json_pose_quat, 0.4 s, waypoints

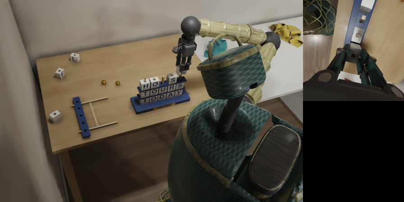R 424 -382 238, 0 0 -100, 85 -53 0, 31. Base. Camera -58 623 1178, 36 -56 -75, -80 -60 6
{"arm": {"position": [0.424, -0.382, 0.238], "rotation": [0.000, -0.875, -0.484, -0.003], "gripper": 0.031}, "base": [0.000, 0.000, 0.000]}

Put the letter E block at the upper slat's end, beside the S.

{"arm": {"position": [0.424, -0.381, 0.222], "rotation": [0.000, -0.875, -0.484, -0.002], "gripper": 0.021}}
